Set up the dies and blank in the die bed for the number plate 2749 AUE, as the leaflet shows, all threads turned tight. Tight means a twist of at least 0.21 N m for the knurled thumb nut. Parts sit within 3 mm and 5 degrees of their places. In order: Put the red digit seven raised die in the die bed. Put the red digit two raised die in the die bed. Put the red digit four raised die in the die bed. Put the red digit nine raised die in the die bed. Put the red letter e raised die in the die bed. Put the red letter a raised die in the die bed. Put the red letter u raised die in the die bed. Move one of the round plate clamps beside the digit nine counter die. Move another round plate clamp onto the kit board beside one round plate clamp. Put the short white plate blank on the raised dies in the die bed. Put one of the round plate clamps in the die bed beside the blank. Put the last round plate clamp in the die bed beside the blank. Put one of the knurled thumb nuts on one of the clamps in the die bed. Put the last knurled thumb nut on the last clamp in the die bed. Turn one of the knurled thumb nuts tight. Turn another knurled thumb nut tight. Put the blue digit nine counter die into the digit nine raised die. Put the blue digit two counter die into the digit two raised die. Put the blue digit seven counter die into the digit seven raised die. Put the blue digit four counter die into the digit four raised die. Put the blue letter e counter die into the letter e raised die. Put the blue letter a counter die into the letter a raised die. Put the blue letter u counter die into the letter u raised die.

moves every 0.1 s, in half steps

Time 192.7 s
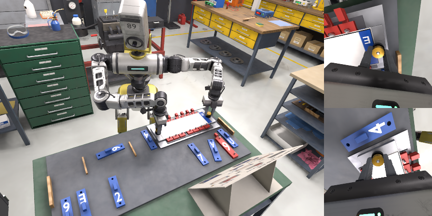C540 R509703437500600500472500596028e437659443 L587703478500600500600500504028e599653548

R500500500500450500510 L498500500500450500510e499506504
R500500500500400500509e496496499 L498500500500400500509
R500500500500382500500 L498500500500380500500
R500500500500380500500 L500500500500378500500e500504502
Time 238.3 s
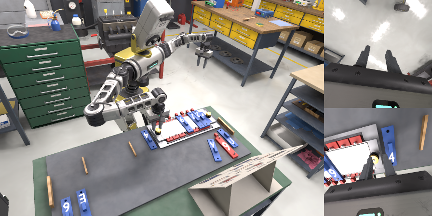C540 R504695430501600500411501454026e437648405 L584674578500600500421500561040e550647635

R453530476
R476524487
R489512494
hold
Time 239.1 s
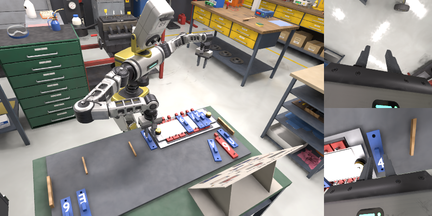C540 R498701426500600501411500454026e428648407 L584674578500600500421500561040e550647635

R500534498
R500538500498500500500
R500536500
R502530500
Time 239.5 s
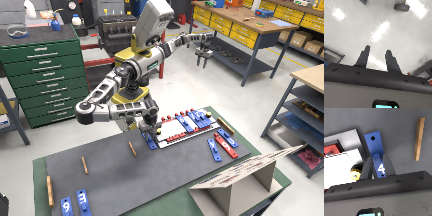C540 R498709426500600500411500454026e428649407 L584674578500600500421500561040e550647635

R502518498
hold
hold
R498500500500498500474
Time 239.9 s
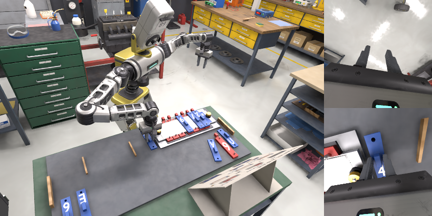C540 R498711426500600500411500454024e429650407 L584674578500600500421500561040e550647635

hold
R500500500
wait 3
R500472500
R504442503
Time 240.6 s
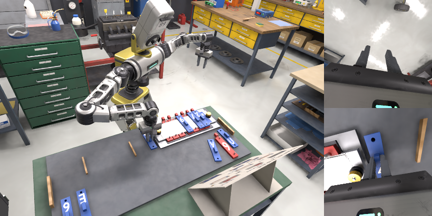C540 R498709426500600500412500453013e428649407 L584674578500600500421500561040e550647635

R511414506
R526400514
R560420532
R594454551
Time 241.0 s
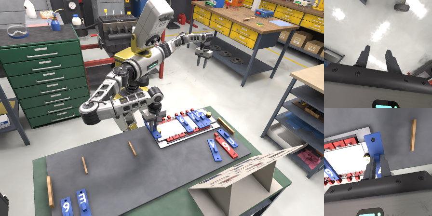C540 R504690430500600500412500453013e438648404 L584674578500600500421500561040e550647635

R611482559500502502500e653504488
R615494561
R615500563
R617502564e631484531
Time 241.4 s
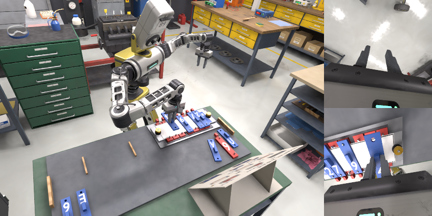C540 R529688443499600500411498454013e471649405 L584674578500600500421500561040e550647635

R617502562e620474540
R613504559
R600518553
R579532541
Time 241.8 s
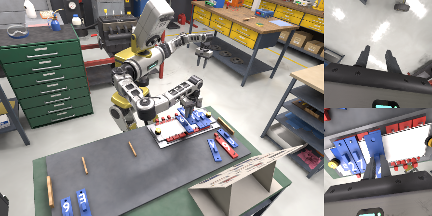C540 R552689456498600499411498454013e495646415 L584674578500600500421500561040e550647635

R546544522
R515544508
R502528500
R500510498
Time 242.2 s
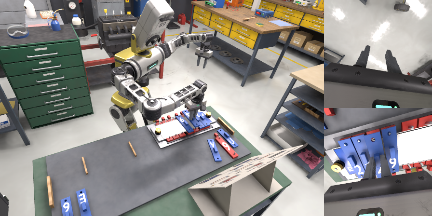C540 R558697459499600499411499454013e499649419 L584674578500600500421500562040e550647635

hold
hold
R498506500
R498510500498500498500
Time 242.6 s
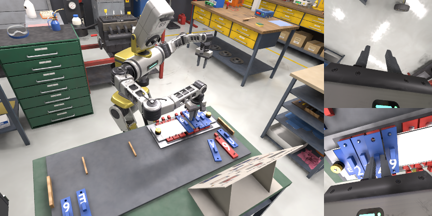C540 R558698459500600499411499454013e499650418 L584674578500600500421500561040e550647635

R498510500
R500510500
R500510500
R500510500
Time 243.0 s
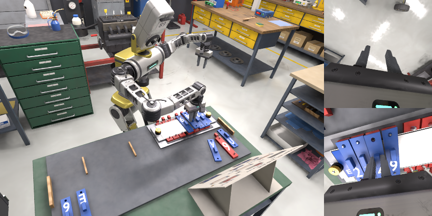C540 R558700459500600499411500454013e499651418 L584674578500600500421500561040e550647635

R500512500
R500516500
R500514500
R500512500
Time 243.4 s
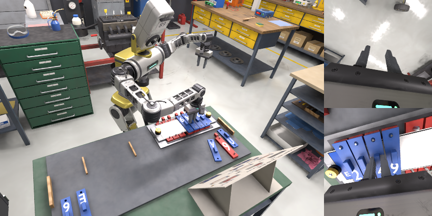C540 R558703459500600499411500454013e499652418 L584674578500600500421500561040e550647635

hold
hold
R500502500500500500510
hold
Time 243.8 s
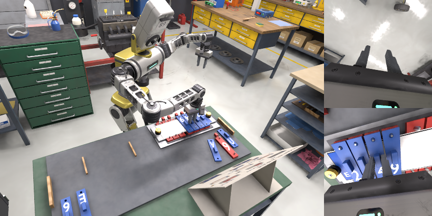C540 R558704459500600499411500454023e498653418 L584674578500600500421500561040e550647635

hold
hold
R500496500
R498476498
R493454493
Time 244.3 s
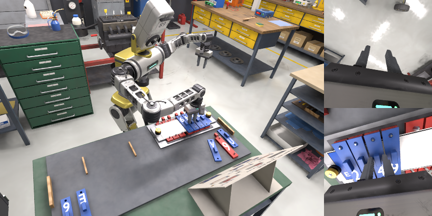C540 R558702459500600499411500454023e498652418 L584674578500600500421500561040e550647635

R470448470
R445456442498500500503
R426474422
R417490412496500499500
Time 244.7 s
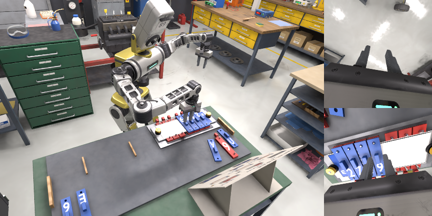C540 R547693448501600498411500454026e486648410 L584674578500600500421500561040e550647635

R413500412
R413500412496500499500
R413502410496500497500
R413500410496500497500
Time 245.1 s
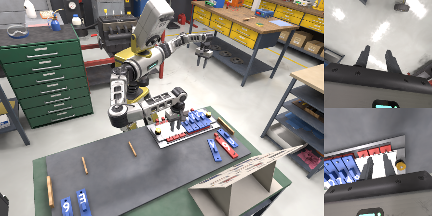C540 R528693428503600495411500454026e461648403 L584674578500600500421500561040e550647635

R413500410496500499500e383486499
R413500410496500499500
R413500410496500499500
R413500410496500499500
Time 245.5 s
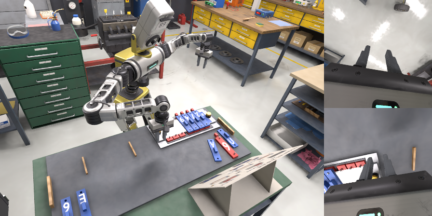C540 R509693409504600493411500454026e436646405 L584674578500600500421500561040e550647635

R415500408494500497500
R415500408494500497500
R413500410494500499500
R413500410494500499500
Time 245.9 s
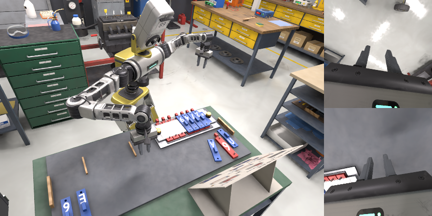C540 R491693389506599489411500454026e418645412 L584674578500600500421500561040e550647635

R413500410
R413500410496500497500
R413500410494500497500
R413498410494500497500
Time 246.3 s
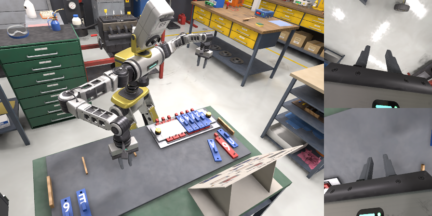C540 R472693369508599486411501454026e408643418 L584674578500600500421500561040e550647635

R413498410496500499500
R415500410496500499500
R415502410494500499500
R417506410
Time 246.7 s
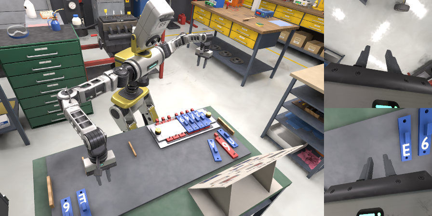C540 R453693349509598484411500454026e408643418 L584674578500600500421500561040e550647635

R424514419496500499500
R436524431
R456528452498500500500
R476528471498500500500
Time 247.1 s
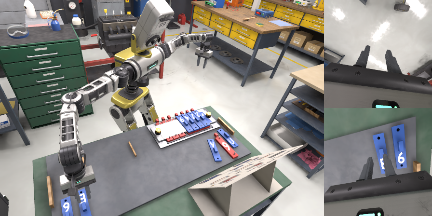C540 R438697335510598482411500454026e414644414 L584674578500600500421500561040e550647635

R490518487
R499506496
hold
hold
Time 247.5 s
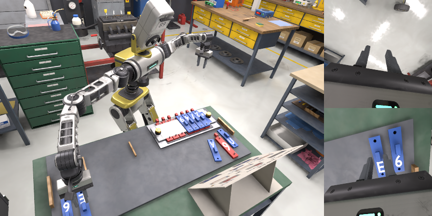C540 R437699333510598482411500454026e415645413 L584674578500600500421500561040e550647635

hold
hold
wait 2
R502514502
R500528502
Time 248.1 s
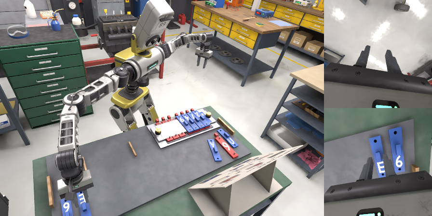C540 R437700333510598481411500454026e415645413 L584674578500600500421500561040e550647635

R500536502
R500538502
R499536504
R500530502
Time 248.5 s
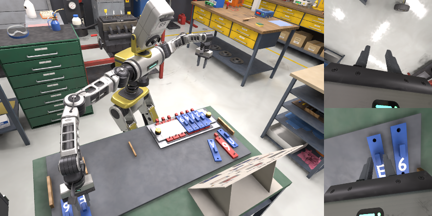C540 R437708334510598482411500454026e415645413 L584674578500600500421500561040e550647635

R500516502
hold
R500500500
R500500500500500500474
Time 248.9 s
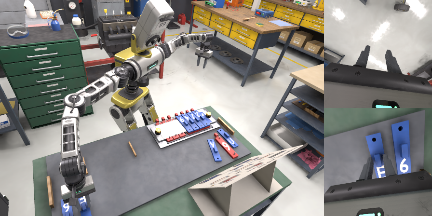C540 R437710334510598481411500454026e415645413 L584674578500600500421500561040e550647635

hold
hold
hold
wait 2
R502474502
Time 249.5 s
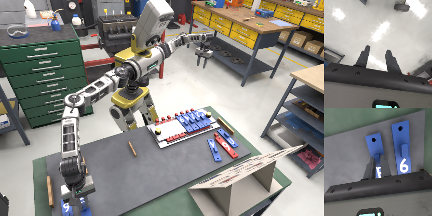C540 R437710334510598481411500454013e415645413 L584674578500600500421500561040e550647635

R505446507
R519426525
R538422547
R557442572
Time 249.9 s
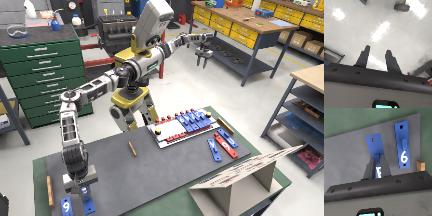C540 R442696339510598481411500454013e410643417 L584674578500600500421500561040e550647635

R571470592
R580490601
R581498603e480498517
R581502603
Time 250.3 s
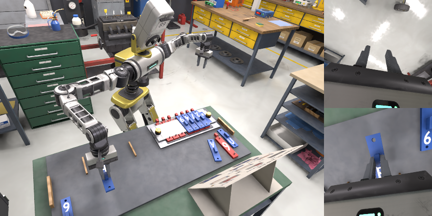C540 R458692360509598481411499454013e403640423 L584674578500600500421500561040e550647635

R581502603
R581502605
R581502605
R581502603
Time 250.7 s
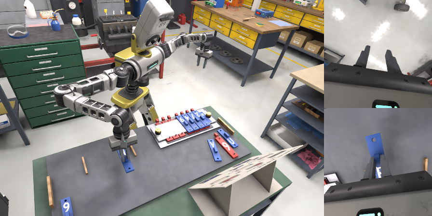C540 R475692382509598481411499454013e404640422 L584674578500600500421500561040e550647635

R583502604
R583502604
R581502603
R579500603
